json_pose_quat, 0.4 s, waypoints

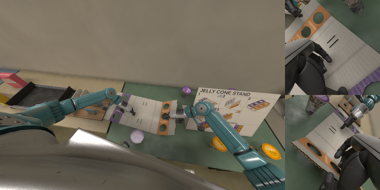R 392 -80 71, 0 -1 -100, -7 100 -1, 23, tips 16 23 104, 16 77 107, 6 44 74. L 370 230 11, 2 0 -100, -5 100 0, 43, tips 15 -8 118, 15 -87 119, 6 -43 74. Base. Head 19 53. Camera 108 24 666, 56 20 -80, 33 -94 0
{"right": {"position": [0.392, -0.080, 0.071], "rotation": [0.001, -0.033, 0.999, -0.006], "gripper": 0.023, "thumb": [0.016, 0.023, 0.104], "index": [0.016, 0.077, 0.107], "middle": [0.006, 0.044, 0.074]}, "left": {"position": [0.370, 0.230, 0.011], "rotation": [0.008, -0.027, 1.000, -0.002], "gripper": 0.043, "thumb": [0.015, -0.008, 0.118], "index": [0.015, -0.087, 0.119], "middle": [0.006, -0.043, 0.074]}, "base": [0.000, 0.000, 0.000], "head": [0.338, 0.932]}

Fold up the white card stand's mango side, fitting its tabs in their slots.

{"right": {"position": [0.392, -0.106, 0.027], "rotation": [-0.006, -0.033, 0.995, 0.094], "gripper": 0.021, "thumb": [0.014, 0.022, 0.102], "index": [0.016, 0.078, 0.107]}, "left": {"position": [0.368, 0.228, 0.003], "rotation": [0.005, -0.021, 1.000, 0.002], "gripper": 0.027, "thumb": [0.012, -0.017, 0.115], "index": [0.016, -0.087, 0.120]}}
